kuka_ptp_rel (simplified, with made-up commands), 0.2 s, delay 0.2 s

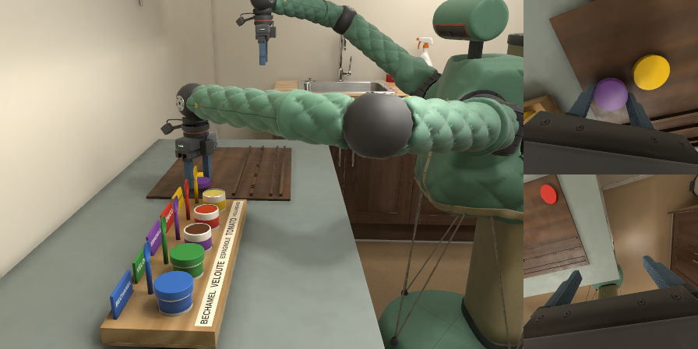R joints 133 46 -109 103 -60 97 -127, 703 -231 294, 0 0 -100, 0 -100 0, 110. L joints 106 49 -103 93 100 -88 14, 840 312 35, 0 0 -100, -49 -87 0, 56. Torso joints 476. Base. Camera 596 1368 429, 7 -94 -34, -100 -7 -1

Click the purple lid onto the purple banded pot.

R: PTP_REL {A1 -0.02, A2 -0.04, A3 0.00, A4 -0.07, A5 0.01, A6 0.01, A7 -0.03}
L: PTP_REL {A1 2.71, A2 1.86, A3 0.59, A4 1.16, A5 1.41, A6 -2.57, A7 2.17}
L: GRIP(46.2)
